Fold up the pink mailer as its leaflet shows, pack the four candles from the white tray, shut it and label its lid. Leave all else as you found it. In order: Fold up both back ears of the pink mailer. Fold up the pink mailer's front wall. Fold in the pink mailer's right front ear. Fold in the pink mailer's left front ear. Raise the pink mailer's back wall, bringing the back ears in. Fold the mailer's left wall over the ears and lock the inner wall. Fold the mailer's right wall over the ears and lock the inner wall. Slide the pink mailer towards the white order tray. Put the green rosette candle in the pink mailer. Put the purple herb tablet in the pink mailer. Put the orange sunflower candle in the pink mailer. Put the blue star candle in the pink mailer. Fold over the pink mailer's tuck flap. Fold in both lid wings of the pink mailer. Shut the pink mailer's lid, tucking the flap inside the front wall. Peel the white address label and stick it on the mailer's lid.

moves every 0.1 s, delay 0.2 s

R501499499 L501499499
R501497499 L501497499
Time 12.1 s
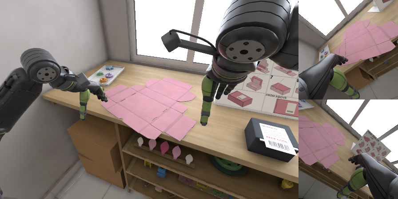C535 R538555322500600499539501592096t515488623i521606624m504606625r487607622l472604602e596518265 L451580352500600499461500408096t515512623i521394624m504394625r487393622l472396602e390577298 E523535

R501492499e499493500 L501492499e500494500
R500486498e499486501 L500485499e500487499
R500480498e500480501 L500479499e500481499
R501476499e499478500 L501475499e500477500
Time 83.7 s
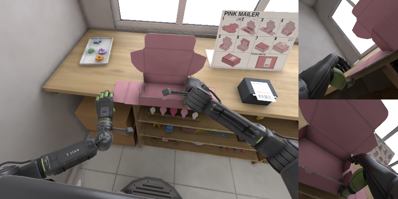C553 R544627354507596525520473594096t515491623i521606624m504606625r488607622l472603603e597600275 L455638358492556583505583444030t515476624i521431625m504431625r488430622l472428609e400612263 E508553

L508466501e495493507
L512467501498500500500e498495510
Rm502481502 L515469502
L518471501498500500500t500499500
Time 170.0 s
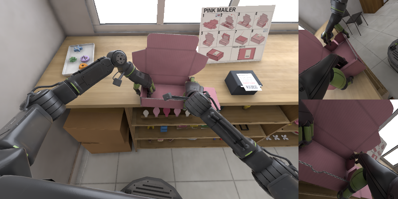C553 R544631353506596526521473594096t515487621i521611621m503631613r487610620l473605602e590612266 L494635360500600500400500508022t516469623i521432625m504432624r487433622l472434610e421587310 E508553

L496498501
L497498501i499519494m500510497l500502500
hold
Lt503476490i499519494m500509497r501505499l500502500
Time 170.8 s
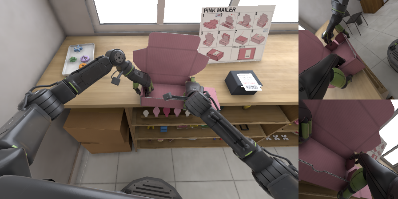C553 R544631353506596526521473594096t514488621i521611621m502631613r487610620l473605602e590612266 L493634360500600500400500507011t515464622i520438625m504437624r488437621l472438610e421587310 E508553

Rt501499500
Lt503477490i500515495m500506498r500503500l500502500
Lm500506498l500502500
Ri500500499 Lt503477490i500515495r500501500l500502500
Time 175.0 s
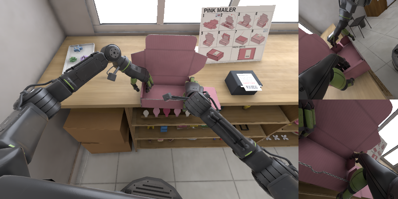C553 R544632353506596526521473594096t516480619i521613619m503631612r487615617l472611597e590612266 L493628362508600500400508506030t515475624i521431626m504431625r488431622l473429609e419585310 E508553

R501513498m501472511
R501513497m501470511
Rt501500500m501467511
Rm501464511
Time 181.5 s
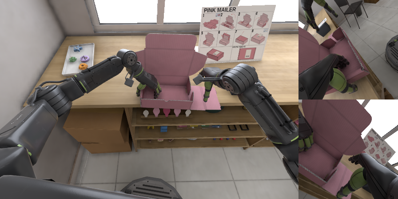C553 R558613351501599513499487599096t515488623i521606624m504606625r488607621l472605602e604599268 L498636359486599500401486501070t515496625i521411626m504410625r488411622l472409608e426585312 E508553

L500506498t500499500i500499500m500501500r500505500l500505501
L500509498t501493500i500504500m500502500r500500499l500504501
L499511498i500504500m500503500r500506500l500505500
L498512498t500496500r500505500l500504500
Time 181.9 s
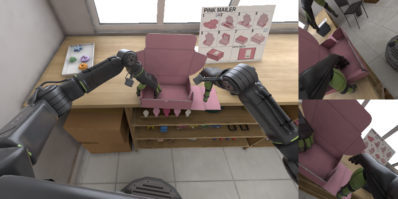C553 R558613351501599513499487599096t515488623i521606624m504606625r488607621l472605602e604599268 L499637359487599500401487501067t515494624i521412625m504412625r488413622l472413609e426586312 E508553

Lt500499500i500502500
L497513498t500501500i500501500l500501500
hold
Lt500500501
Li500499500
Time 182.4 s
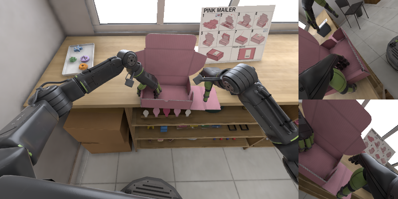C553 R558613351501599514499486599096t515488623i521606624m504606625r488607621l472605602e604599269 L499637360488599500401488501067t515496624i521414625m504414625r488418622l473416609e427586312 E508553

Lt500499500
Lt500498500
R503501498501501500500t500512501i500488501m500488500r500487500l500491505 L497513498
R508503494503502500500 Li500499501m500500501
R512504491505502500500t500514501i500487500m500488500r500488500l500491504 L496514498
R513504491506503499500t499512500i500489500m500488500r500487500l501490504 Lt500499501
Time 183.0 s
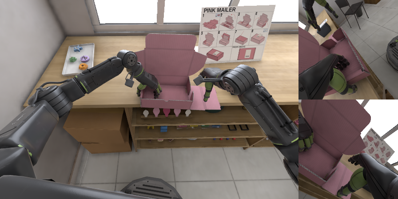C553 R560613350501599516500484599084t516497624i521595626m504597625r488596621l472598606e606599266 L499637360488599501401488501067t515496624i521414625m504414625r488418622l473416609e427586312 E508553

R513505492505503500500t499513500i500487500m500488500r500487500l501491502
R513505492505503500500t500512500i500488500m500488500r500488500l500484501 Lm500499500
R513505492505503500500t500511500i500488500m500488500r500488500l500488500
R513505492505503500500t500510500i500489500m500488500r500488500l500489500
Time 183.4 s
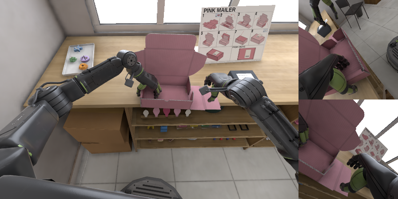C553 R565615346502597524504476597055t515512624i521581625m504583625r488581621l473584609e610600257 L499637360488599501401488501069t515498624i521414625m504414625r488418622l473416609e427586313 E508553

R514505492505503500500t500509500i500495500m500495500r500495500
R513505491505503499500t500502500i500496500m500495500r500496500l500495500
R513504492506503499500t500503500 L497514498
R512505493506503500500i500498500m500499500l500499500
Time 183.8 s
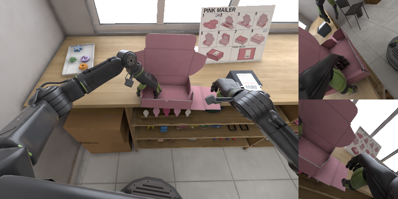C553 R571617343504595531509468594035t515522625i521571625m504572625r488572621l473573609e614601248 L499637360488599500401488501070t515498624i521413625m504414625r488418622l473416609e426586313 E508553

R510506494506503500500t501510498i500495499m500498499
R508507494507503499500t500503500i500498500m500499500
R505508495508503498500t500499500i500501500
R504509496509502498500
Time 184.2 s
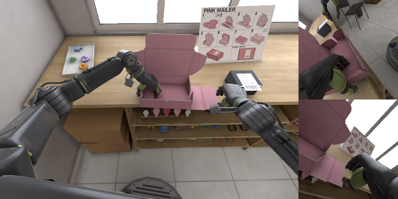C553 R576620340506591541513459590025t515528624i521567625m504569625r488570621l473572609e615602238 L499637360488599500401488501070t515498624i521413625m504414625r488418622l473416609e427586313 E508553

R503509497509502498500
R503508497508503498500
R504508497508503498500e491509484
R504509497509503498500e490509483
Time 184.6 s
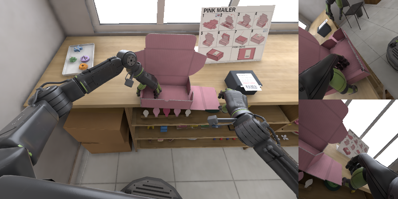C553 R578623338510585552514447583030t515524624i521569625m504569625r488570621l473572609e612606230 L499637360488599500401488501070t515498624i521413625m504414625r488418622l473416609e427586313 E508553

R504509497509503498500
R503509497509503498500
R503509497509502498500
R504508497509502498500
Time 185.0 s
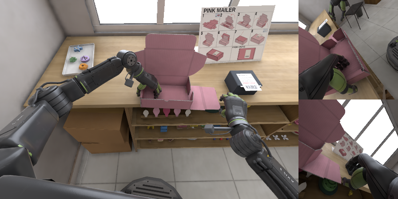C553 R580626337515576563516435575030t515524624i521569625m504569625r488570621l473572609e607610223 L499637360488599500401488501070t515498624i521413625m504414625r488418622l473416609e427586313 E508553

R504509497509503498500
R503509497509503498500
R503507498506502499500
hold
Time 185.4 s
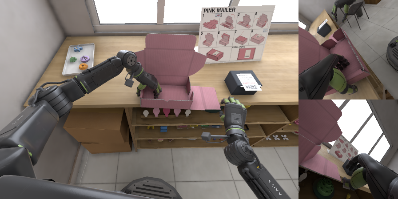C553 R582630336520566572517425564030t515524624i521569625m504569625r488570621l473572609e597616215 L499637360488599500401488501070t515498624i521413625m504413625r488418622l473416609e427586313 E508553

hold
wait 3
R500501502
R500501503
hold
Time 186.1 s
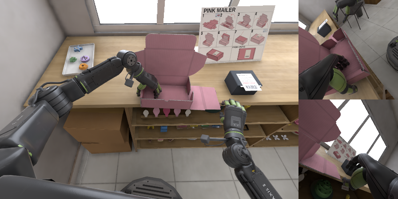C553 R582630336520565574517424562030t515524624i521569625m504569625r488570621l473572609e595617214 L499637360488599500401488501070t515498624i521413625m504413625r488418622l473416609e427586313 E508553

hold
hold
R501512504505500498500
R501524507508500497500e472515497
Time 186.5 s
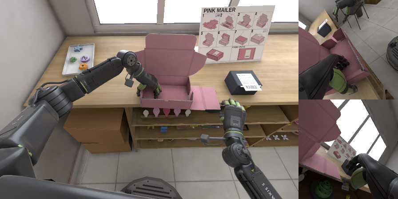C553 R582631336520565574517424562030t515524624i521569625m504569625r488570621l473572609e595617214 L499637360488599500401488501070t515498624i521413625m504413625r488418622l473416609e427586313 E508553

R500525511506500498500
R500516516505500499500
R501508522
R501500524
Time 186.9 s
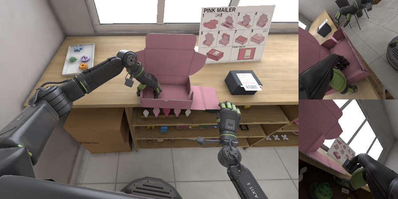C553 R583639341522556580515417554030t515524624i521569625m504569625r488570621l473572609e586622217 L499637360488599500401488501070t515498624i521413625m504413625r488418622l473416609e427586313 E508553

R500486516
R498474507
R495468503
R492468503499500500500
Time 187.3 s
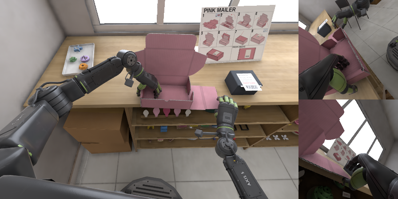C553 R583634347522556580515417554031t515524624i521569625m504569625r488570621l473572609e585624222 L499637360488599500401488501070t515498624i521413625m504413625r488418622l473416609e427586313 E508553

R489470503e514494509
R487472503498500500500e514494512
R484473504498500501500t501502500
R481474504498500501500t501503500
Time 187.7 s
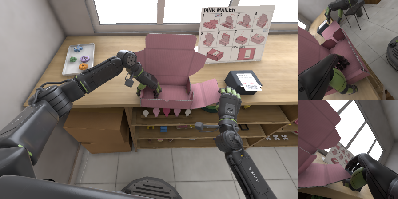C553 R578621348522557579515418555032t515523624i521569625m504569625r488570621l473572609e590622226 L499637360488599500401488501069t515498624i521413625m504413625r488418622l473416609e427586313 E508553

R478477504497500501500
R476480504497500501500
R473483504497500501500t501503500
R472486505495500501500t501503500e490502523
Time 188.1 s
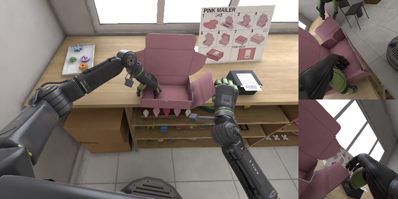C553 R569611349521561577516420558031t515523624i521569625m504569625r488570621l473572609e589622233 L499637360488599500401488501069t515498624i521413625m504413625r488418622l473416609e427586313 E508553

R473490506491499502500t501503500e491500527
R474494506488498503500e489500530
R477499507484497505500
R481502508479495505500t501499500i500502500m500502500r500502500l500502500
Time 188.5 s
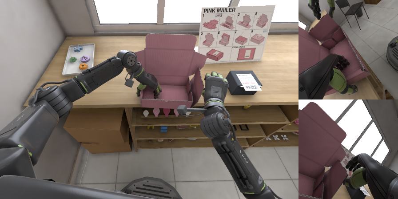C553 R557607351519570569517429568029t515526625i521569625m504569625r488570621l473572609e584623244 L499637360488599500401488501069t515498624i521413625m504413625r488418622l473416609e427586313 E508553

R486505508477493505500t501498500
R490506507476492504500t501497500
R493506506477490503500t501497500
R495507505479487502500t501492500i500505500m500505500r500505500l500505500
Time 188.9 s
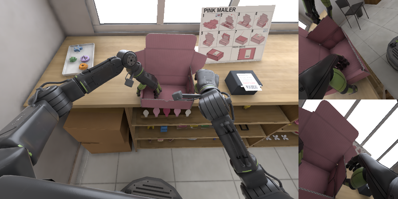C553 R550609353508590543514456589032t515525624i521571625m504571625r488572621l473574609e581619260 L499637360488599500401488501069t515498624i521413625m504413625r488418622l473416609e427586313 E508553

R497507503482483501500t502479500i500515500m500516500r500513500l500516500
R500506501486480500500t502477499i500516500r500513500
R502505500489478500500t500487500i501515500r500510500
R503505500491476500500t499498500i501510500
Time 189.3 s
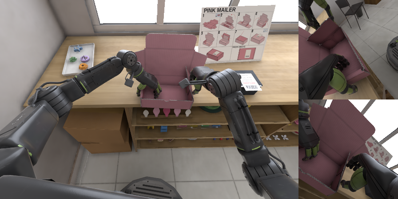C553 R548612353500598518491482598061t516507624i520582625m504584625r488583622l472588609e585612269 L499637360488599500401488501069t515498624i521413625m504413625r488418622l473416609e427586313 E508553

R503505501494475500500t499503500i502507499
R504505501496475499500t499503500
R505504502497474499500t500502500i502502500
R505502502499474500500i502499501
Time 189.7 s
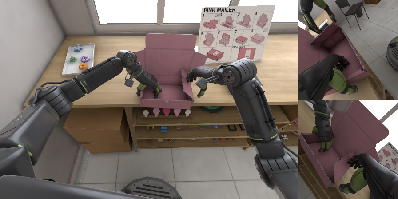C553 R550614352497600508455492589069t515506624i520593624m504587625r488587622l472590609e592607271 L499637360488599500401488501069t515498624i521413625m504414625r488418622l473416609e427586313 E508553

R505502503500474501500i502497501
R505503503500474501500i502496501
R505504504501474502500i501495500
R505504505501474503500i501496500
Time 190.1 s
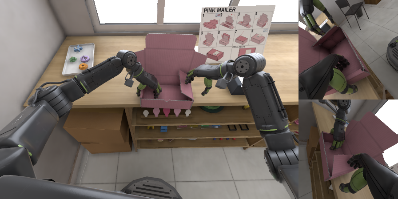C553 R552615353494600506425491565068t515507624i521591625m504587625r488587622l472590609e596601274 L499637360488599500401488501069t515498624i521413625m504413625r488418622l473416609e427586312 E508553

R504504507501474504500i501496500
R503505508502474505500
R503506508502474505500i500499500
R503505508502476505500
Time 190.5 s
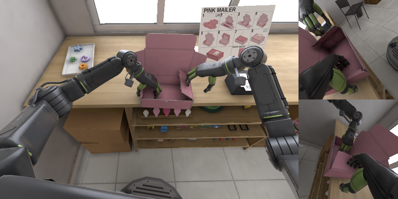C553 R554616356485599504406484531065t515507624i522586625m504587625r488587622l472590609e594596281 L499637360488599500401488501069t515498624i521413625m504413625r488418622l473416609e427586312 E508553

R502503505502486503500
hold
R500502500500499499500
hold
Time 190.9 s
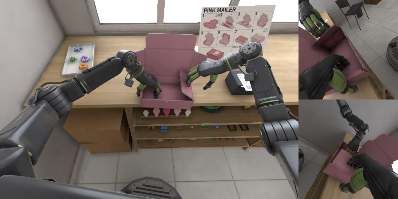C553 R555617358478598503403478509065t515507624i522586625m504587625r488587622l472590609e591591287 L499637360488599500401488501069t515498624i521413625m504414625r488418622l473416609e427586312 E508553

Ri500501501
R499502501t500505500i500496501m500495500r500496500l500496500
R494504502499499503500t500508500i499495500m500498500l500495500
R489506502499498506500t501516499i499491499m500496499r500494500l500494500
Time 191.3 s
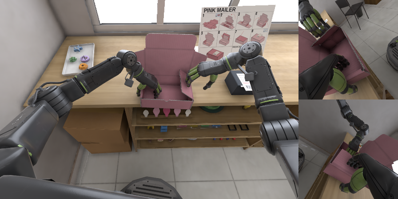C553 R555617358478597502403478508063t515508624i522586626m504586625r488586622l473588609e591591288 L499637360488599500401488501069t515498624i521413625m504413625r488418622l473416609e427586312 E508553

R487508502499498503500t501526496i499486498m500493499r500494500l500494500
R487508503499499498500t502527494i500485498m500491499r500492500l500493500
R488509502499499491500t501522493i500485497m500490499r500493500l500494500
R490511501499500486500t501511497i500489499m500491500r500495500l500495500
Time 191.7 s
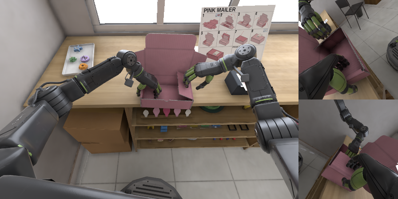C553 R550619359473596500404473505025t516533621i521570624m505577624r488578622l473579609e587591290 L499637360488599500401488501069t515498624i521413625m504413625r488418622l473416609e427586312 E508553

R493513500499501484500t498481506i500507503m499498502
R497515499499501485500t498477507i500512503l500499500
R499518497499500489500t497472507i500510502
R502525496499500492500t497469506i500503500m500501500
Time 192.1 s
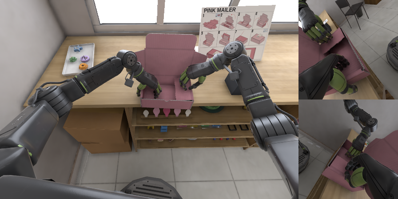C553 R547622359492600499400492505014t517542619i521570626m504571625r488573622l472575609e585590292 L499637360488599500401488501070t515497624i521413625m504413625r488418622l473416609e427586313 E508553

R504532496499501495500t497466506i500499500
R506536496t498462507 L498515499
R510539496t498457507 L498516499
R513538497498501498500t499453505
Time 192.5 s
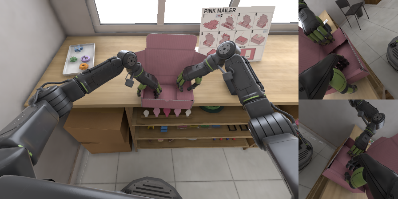C552 R545625359498600500400498504016t515541619i521572626m504572625r488573622l472575609e585591292 L500637361489599501401489501069t515496625i520411625m504413625r488418622l473416609e428586313 E508553

R516536497t501454502 Li500502501m500498501r500492500l500496500
Rt503461498 Li500508501l500494500
Rt504467497 L493516500i500511501
Rt503472497 Li500513501
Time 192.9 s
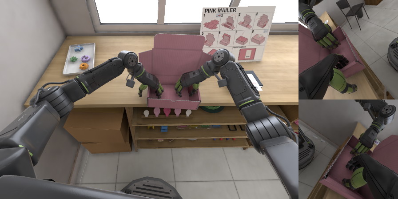C553 R546633358501600499400501504039t514519626i521572626m504572625r488573622l472575609e584593290 L501637360490600501400490501075t515495625i521402624m504408624r488412622l472412609e428587312 E508553

R508506499t502477497 Li500513502l500498499
Rt502481497 Li500512502m499504502
Rt501484498 Li500512502
Rt500488498 Li500512501l500502501
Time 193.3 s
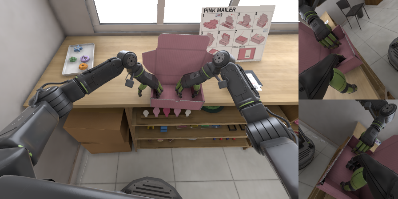C553 R546634358500600499400500504048t516510625i521572626m504572625r488573622l472575609e584594289 L501637360491600501400491501071t515495625i521408625m504410625r488410622l473409608e427587312 E508553

Rt500492499 Lm500501501l500501501
Rt499495499 Ll500502501
Rt499498499 Lm500499501l499500500
Rt499500499 Lm500498501l500499500
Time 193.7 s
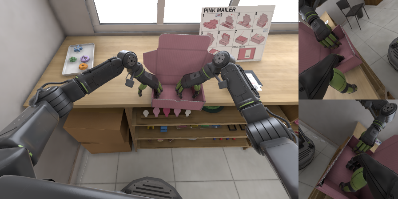C553 R546634357500600498400500505047t517510625i521572626m504572625r488573622l472575609e584594289 L501637360490600501401490501068t515495625i521412626m504414625r488410622l473409609e427586312 E508553

Rt499501499 Lm501497501
Rt499501499 Li500507500m501496500
Rt499498500i500503500m500503500r500503500l500504500 L492517497t500501500i500508500m501500501r500501500l500501501
R499501502500501502500t499489500i500511500m500511500r500510500l500511500 L495514498499500505500t500491499i500514499m500512500r500512500
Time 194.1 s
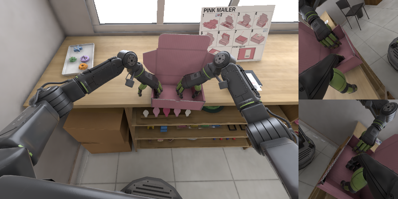C553 R547635357500600498400500505042t516516623i521572626m504572625r488573622l472575609e584594289 L500637360490599501401490501068t515495625i521412625m504413625r488410622l473408608e427586312 E508553

R494500504501501503500t499493500i500506500m500507500r500506500l500505500 L499508499497500503500i500514500l500499500
R492499505502500503500t499486500i500510500m500509500r500509500l501506500 L500503500496500501500t500490499i500513500m500512500r500512500
R494499502t499492500i500502500m500502500r500502500l500504500 L502498500497501500500t500489500i500510500m500512500r500511500
R496499500t499487499i500508499m500507500r500508500l500508499 L503495500498501499500t500490500i500504500m500504500r500505500
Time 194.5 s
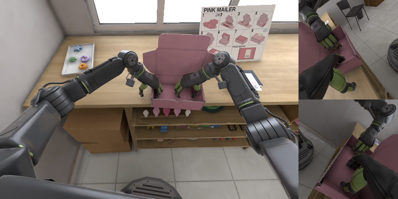C553 R544635358497600499400497505057t515509624i521581626m504581625r488582622l472583610e582594289 L501637360491600498400491502048t515487624i521424625m504422625r488422622l473408608e428587312 E508553

R497499499500501499500t499492499i500503499m500503500r500503500l500503500 L502494499499500498500t500492500i500504500m500498500r500499500
R497500498t499489499i500507500m500507500r500507500l500505498 L501495499t501500500i500501500m500500499r500501500l500503501
R497500499t500494500i500503500m500503500r500503500l500502499 L499498499500500499500t501492498i500506499m500504499r500503499l500504501
R497500500500500499500t501492499i500506500m500507500r500507500l500506498 L499499500t502481494i499512497m500508498r500504499l500504501
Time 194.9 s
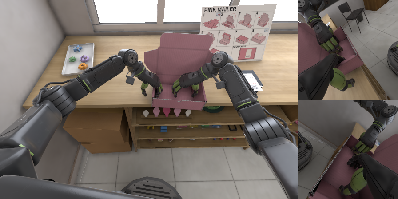C553 R543635358497600499400497505073t514500623i521588625m504588625r487588622l472590609e582594288 L503636359494600496400494502036t515477624i521428625m504425625r488426622l473408608e429586312 E508553

R497500500t501497500i500503500m500503500r500503500l500503499 L498499500500500499500t502478493i499513496m500508498r500504499l500503501
R497500499t501493499i500506500m500506500r500506500l500504498 L499499500500500498500t501483495i499512497m500507499l500502501
R497500499t500497500i500502500m500502500r500502500l500501500 Lt500495499i500510498m500506500r500502500
R497500499500500499500t500492499i500506500m500506500r500506500l500505498 L498499499500501499500t498520506i501494502m500496502r500500501l500511500
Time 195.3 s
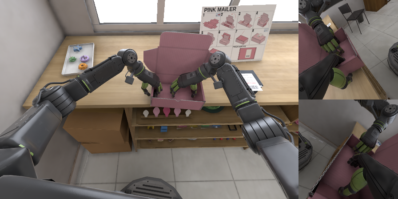C553 R541635358498600499400498506082t515497624i521594625m504594625r487594622l472595607e581594289 L503636360496600496400496503007t517457618i520436623m504434623r488430621l473412610e429587311 E508553

R498500499t500495500i500503500m500501500r500501500l500501500 L498499499500501498500t498524506i501492502m500495502l500516499
R497501500t500493499i500506500m501506500r500506500l500505498 Lt498520505i500492502m500494502
R497500500500500499500i500502500m501501500r500501500l500501500 L499499500500500499500t499505501i500496501
R497500499t500493498i500505499m500507500r500507499l500505497 L499499500500500498500t500498500i500501500m501500500
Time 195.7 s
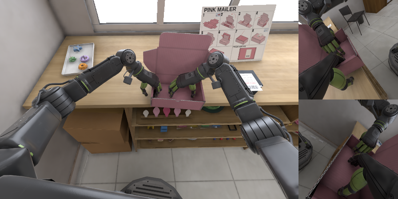C553 R540636359499600499400499506092t515492624i521600625m504598626r487599622l472599605e580594289 L502636360498600496400498504034t515478625i521429626m504429626r487430622l473428609e428587311 E508553

R497500499t500496499i500502500m500501500r500502499l500501499 Lm500502499r500501499
R497500499t501494498i500504499m500506500r500506500l500504498 L499499499500500499500
R497500499500500499500 L499499499500500499500t500499500r500502499
R498500499 L499499499500500499500
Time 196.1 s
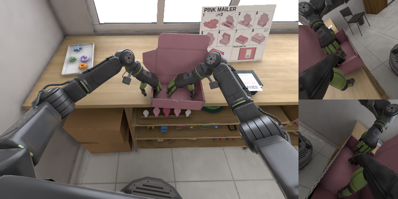C553 R539636359500600499400500506096t515489623i521604625m504603626r487604621l472602603e579594290 L502636360500600495400500504032t515477625i521430626m504429625r487429622l473428609e428588311 E508553

Rt501498499 Lm500502500
R500499499t501499500
Rt501500500 Lr500502500
Rt501501501
Rt500502501
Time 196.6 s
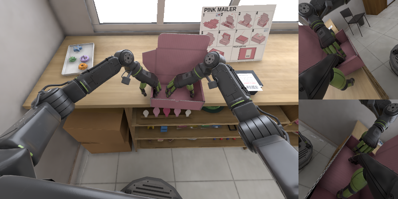C553 R538636359501600499400501505096t516488622i521606624m504606626r487607622l472604602e579594290 L502636360501600495400501504031t515476625i521430626m504430626r487430621l473428609e428588311 E508553

Rt500503501
R500499497
Lm501502499
Rt499499499
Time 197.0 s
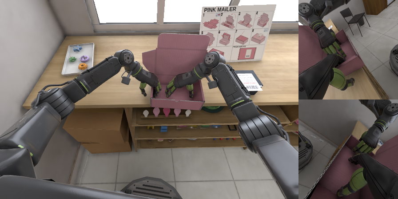C553 R538636359501600499400501505096t516492624i521606624m504606626r487607622l472604602e579594290 L502636360501600495400501504031t515476625i521430626m504431626r487430622l473428609e428588311 E508553

R500499498
hold
Rt501499499
Lm499501500
hold
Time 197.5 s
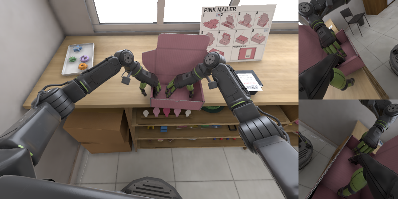C553 R538636358501600499400501505096t516493623i521606624m504606626r487607622l472604602e579594290 L502636360501600495400501504031t515476625i521430626m505431625r487430622l473428609e428588311 E508553

hold
hold
hold
Lr501501500
Lm500500499
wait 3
R502499499501501499500 Lr499500499
R504499499501501497500 Lm500500501
R506500499500501496500t501498500
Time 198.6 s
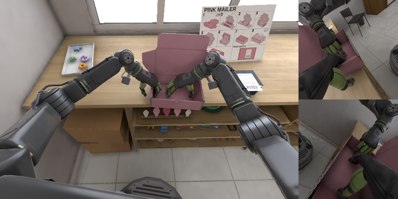C553 R538636358501600499400501506096t516493623i521606624m504606626r487607622l472604602e579594289 L502636360501600495400501504031t515476625i521430626m504431625r488431622l473428609e428588311 E508553

R506499499500502496500 Lr500501500
R506499499500502497500
R506499499500501498500 Lm501501500
R506499499500500498500
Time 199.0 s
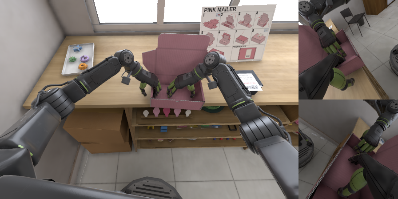C553 R541637358507600499401507508096t517495623i521606624m504606626r487607622l472604602e580594289 L502636360501600495400501504031t515476625i521430626m504430626r487429621l473428609e428588311 E508553

R506499498500500498500 Lr500502500
R507499498500500498500 Lm500502499
R507499498500500498500 L499499500i500502499
R508499498500500498500m500499500 Lm500503499r500503500l500500501
